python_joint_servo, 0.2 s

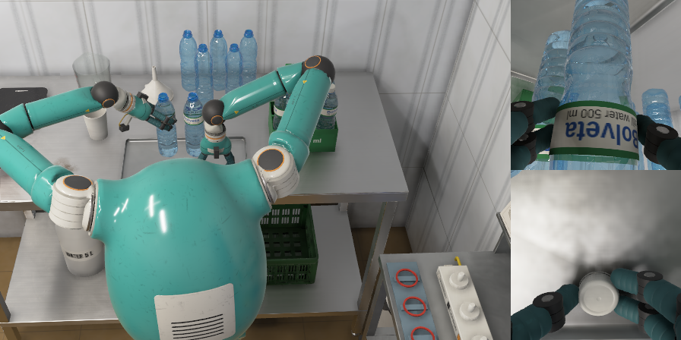R joints 106 61 -99 131 -89 66 7, 325 -138 20, 0 0 -100, -13 -99 0, 23, tips 0 -20 145, 12 19 146, -12 20 146. L joints 84 60 -63 119 -99 48 107, 456 -7 150, 30 -66 -69, 91 42 -1, 52, tips 0 35 145, 12 -34 146, -12 -34 146. Torso joints 477. Base. Camera -1000 69 1384, 68 -17 -71, -21 -98 3
right.servo_j([1.849, 1.070, -1.736, 2.294, -1.561, 1.156, 0.122])
right.gripper.move(0.023)
right.move_thumb(0.000, -0.020, 0.145)
right.move_index(0.012, 0.019, 0.146)
right.move_middle(-0.012, 0.020, 0.146)
left.servo_j([1.469, 1.045, -1.093, 2.083, -1.725, 0.843, 1.863])
left.gripper.move(0.052)
left.move_thumb(0.000, 0.035, 0.145)
left.move_index(0.012, -0.034, 0.146)
left.move_middle(-0.012, -0.034, 0.146)
torso.move(0.477)
base.move(0.000, 0.000, 0.000)

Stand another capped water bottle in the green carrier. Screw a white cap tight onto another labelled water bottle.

right.servo_j([1.863, 1.081, -1.724, 2.299, -1.538, 1.166, 0.114])
right.gripper.move(0.008)
right.move_thumb(0.000, -0.008, 0.140)
right.move_index(0.012, 0.010, 0.144)
right.move_middle(-0.012, 0.010, 0.143)
left.servo_j([1.469, 1.046, -1.092, 2.084, -1.725, 0.842, 1.862])
left.gripper.move(0.037)
left.move_thumb(0.000, 0.020, 0.142)
left.move_index(0.012, -0.022, 0.144)
left.move_middle(-0.012, -0.023, 0.144)
